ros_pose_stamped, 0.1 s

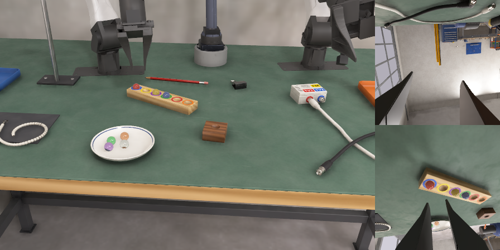R 227 -210 75, 42 6 -91, -5 100 4, 26. L 344 298 137, 98 -1 -19, 6 96 27, 75. Camera 1084 -170 395, -87 8 -49, 9 100 1
right_pose: {position: {x: 0.2267, y: -0.2096, z: 0.0748}, orientation: {x: -0.021, y: 0.976, z: 0.026, w: 0.216}}
right_gripper: {position: 0.0260}
left_pose: {position: {x: 0.3435, y: 0.2982, z: 0.1366}, orientation: {x: 0.107, y: 0.764, z: 0.085, w: 0.630}}
left_gripper: {position: 0.0750}

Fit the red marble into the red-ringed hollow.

right_pose: {position: {x: 0.2238, y: -0.2123, z: 0.0735}, orientation: {x: -0.045, y: 0.977, z: 0.010, w: 0.207}}
